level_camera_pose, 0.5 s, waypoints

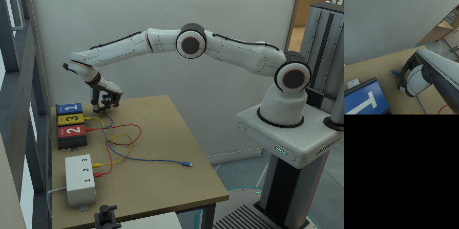R -270 765 1256, -10 99 -6, 62 11 78, 0, tips 23 59 155, 26 74 157, 10 64 89, -14 61 79, -32 60 72. Base. Camera 773, 2 52 85, 100 -4 0
R433691564490599494562511578000t500500500i500500500m500500500r500500500l500500500 B500500500

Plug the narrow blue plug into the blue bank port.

R434693565498600496555504584000t503516491i503485490m500500499r500500499l501500500
